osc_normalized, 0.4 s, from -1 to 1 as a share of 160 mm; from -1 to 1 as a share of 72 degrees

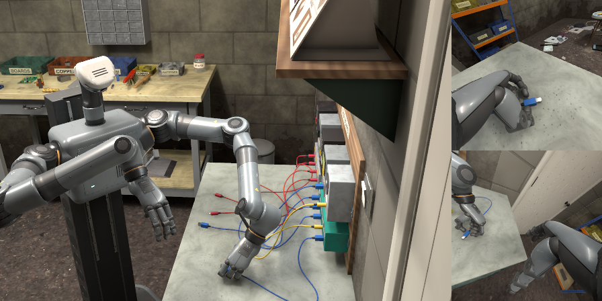R 503 -49 241, 0 0 -100, 100 0 0, 96, tips 17 -13 122, 29 106 123, 6 107 125, -18 107 121. L 569 144 6, -42 -3 -91, -38 91 14, 9, tips 17 -29 108, 26 -64 109, 6 -44 75, -13 -40 67. Base. Camera 1475 -568 1002, -70 55 -45, 63 78 -3

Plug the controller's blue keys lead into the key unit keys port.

[0.000, 0.000, 0.000, 0.000, 0.000, 0.000, -1.00, 0.000, 0.000, 0.000, 0.000, 0.000, 0.000, 0.000, 0.000, 0.000, 0.000, 0.000, 0.000, 0.003, 0.003, -0.049, 0.000, 0.000, 0.000, 0.82, 0.000, 0.000, 0.000, 0.000, 0.000, 0.000, 0.000, 0.000, 0.000, 0.000, 0.000, 0.000, 0.000, 0.000, 0.000]
